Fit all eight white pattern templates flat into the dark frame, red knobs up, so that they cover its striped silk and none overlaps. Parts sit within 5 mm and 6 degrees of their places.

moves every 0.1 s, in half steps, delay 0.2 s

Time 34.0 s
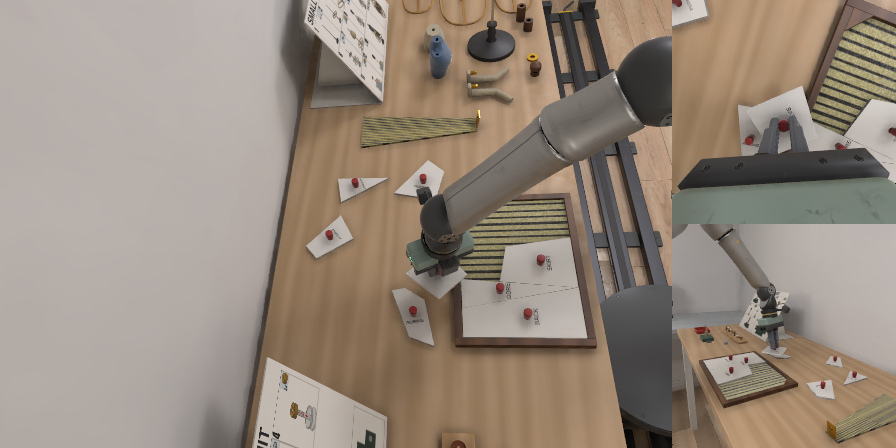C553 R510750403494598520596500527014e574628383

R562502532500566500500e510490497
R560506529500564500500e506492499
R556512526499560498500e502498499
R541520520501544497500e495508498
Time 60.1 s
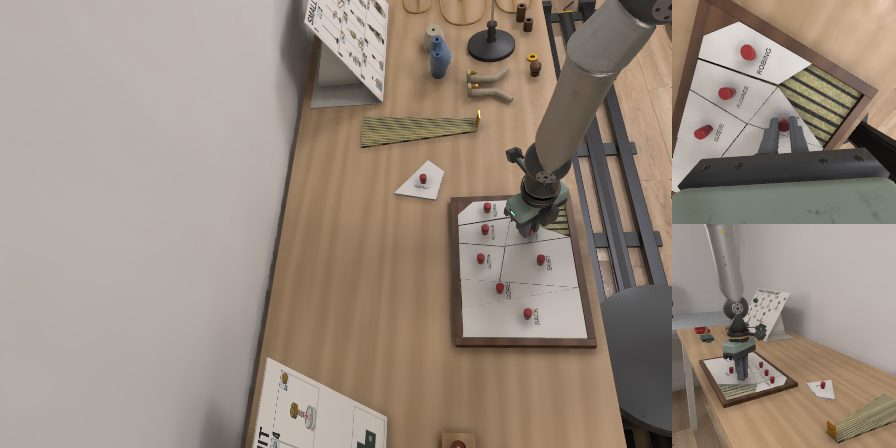C553 R556761426496600507589500547014e581615411

hold
R500500500502500499524
hold
hold
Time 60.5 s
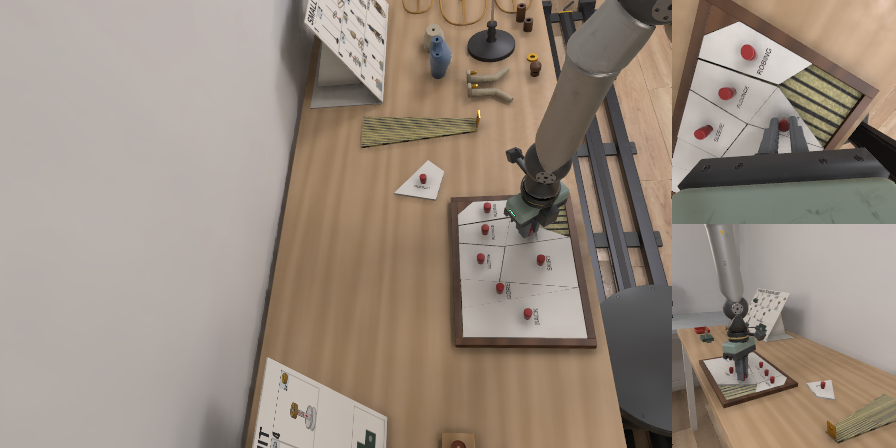C553 R556761426496600508588500547035e580615411

hold
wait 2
R498478501
R491458508
R467462530497500499500
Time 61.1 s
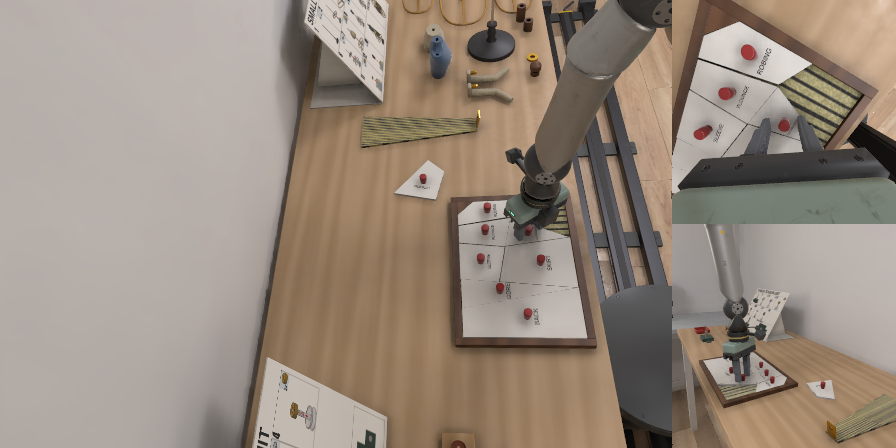C553 R556760426496600508589500547038e582614410

R437478556496500497500
R423490571496500497500
R418496571496500497500
R417500572
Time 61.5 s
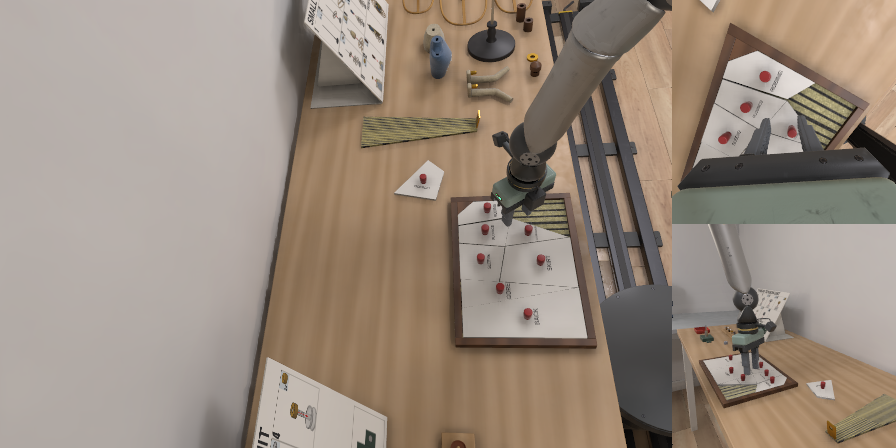C553 R546753434497600506589500546038e583613417

R418500574497500499500
R418500574496502500500
R418500574496502500500
R420502570496500497500
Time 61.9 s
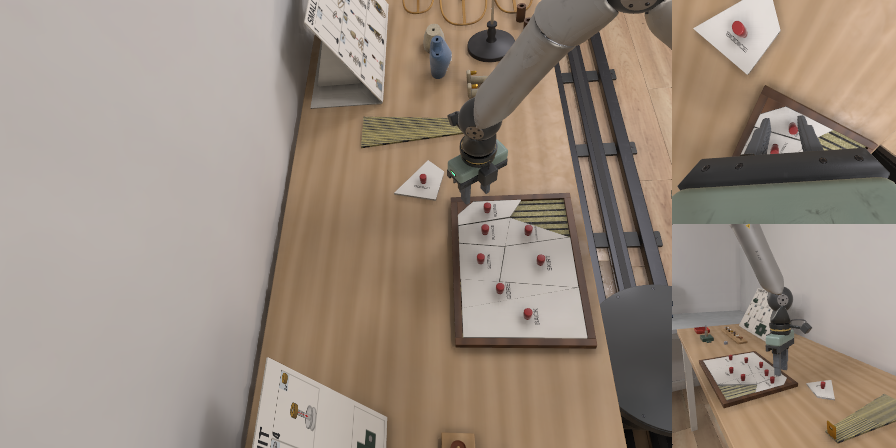C553 R530753448499600504589499546038e577619424

R426504564
R442512551498500501500e477548540
R461516536498500501500
R481514520
